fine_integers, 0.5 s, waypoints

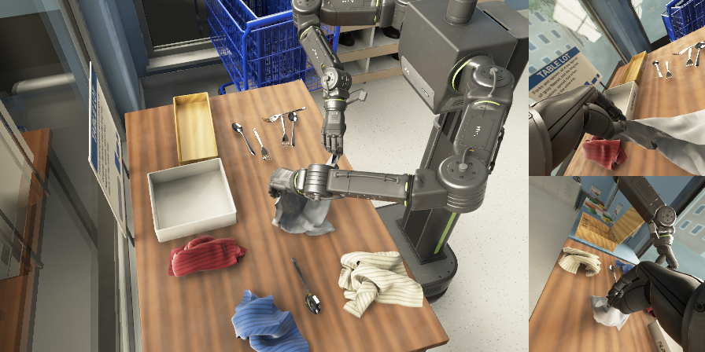R 382 83 1014, -4 25 -97, 47 86 20, 0, tips 13 34 104, 18 46 105, 3 45 105, -10 40 103, -23 42 92. L 582 184 1016, 4 -23 -97, -59 78 -21, 0, tips 13 -32 104, 18 -43 106, 4 -48 105, -10 -40 102, -24 -41 92. Base. Camera 789 919 1906, -14 -66 -74, -97 24 -3
38218,8257,101440,-7162,-29316,-3580,0,1253,3420,10381,1797,4555,10529,302,4467,10513,-1030,4031,10253,-2319,4162,9199,58216,18395,101641,9729,-29307,3575,48,1288,-3215,10406,1776,-4294,10561,386,-4752,10490,-1023,-3963,10207,-2369,-4136,9192,0,0,0

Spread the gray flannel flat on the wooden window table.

39842,5196,109227,-8368,-28721,-5194,0,1308,3515,10394,1767,4425,10441,302,4455,10510,-1030,4025,10253,-2312,4159,9199,58455,20557,109357,12216,-28157,5367,0,1338,-3287,10389,1750,-4137,10471,388,-4749,10488,-1022,-3956,10207,-2360,-4133,9193,-3,-10,-2
